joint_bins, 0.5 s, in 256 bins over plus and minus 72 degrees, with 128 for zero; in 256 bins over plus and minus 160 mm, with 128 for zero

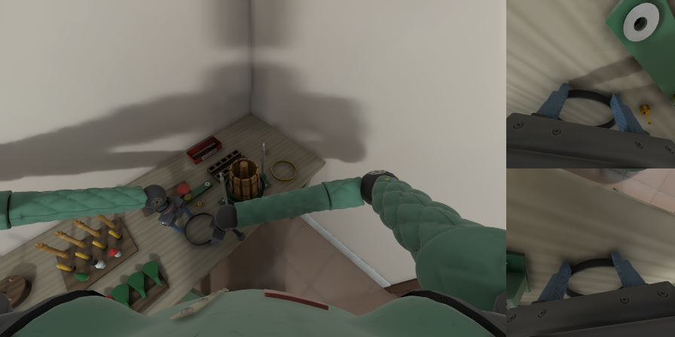R joints 51 21 -104 111 35 -63 28, 444 158 17, 9 33 -94, -96 28 0, 68. L joints 52 65 -100 114 72 -46 -57, 487 301 18, -9 -33 -94, 96 -28 0, 69. Torso joints 851. Base. Head 0 52. Camera 137 5 863, 61 0 -79, 0 -100 0

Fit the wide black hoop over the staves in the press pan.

131 127 130 133 131 123 130 157 131 131 129 136 128 123 132 159 129 128 128 128 128 128
